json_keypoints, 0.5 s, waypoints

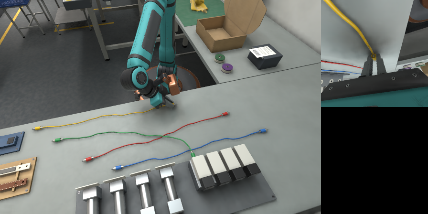R 560 36 20, -11 63 -77, -98 -17 0, 12. Camera 1035 35 625, -60 -6 -80, -7 100 -3
{"arm": {"points": [573.5, -39.0, 112.9, 576.4, 39.2, 20.5, 544.6, 33.6, 20.4]}}

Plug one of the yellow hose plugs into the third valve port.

{"arm": {"points": [589.1, -12.6, 151.9, 609.4, 61.7, 59.3, 589.5, 64.3, 59.2]}}
